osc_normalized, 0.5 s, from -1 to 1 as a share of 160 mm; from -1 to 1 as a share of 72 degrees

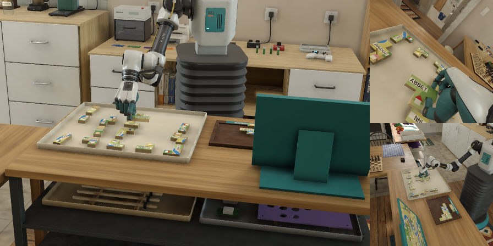R 594 -367 55, 1 1 -100, 98 -18 0, 13, tips 18 27 107, 18 65 109, 6 45 63, -10 42 56, -22 42 51. Base. Camera 2372 -313 708, -93 7 -35, 7 100 3

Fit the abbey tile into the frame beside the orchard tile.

[0.369, 0.136, -0.003, 0.000, 0.002, -0.438, 1.00, -0.006, 0.001, 0.003, 0.000, 0.000, 0.000, 0.000, 0.000, 0.000, 0.000, 0.000, 0.000, 0.000, 0.000, 0.000, 0.000, 0.000, 0.000]
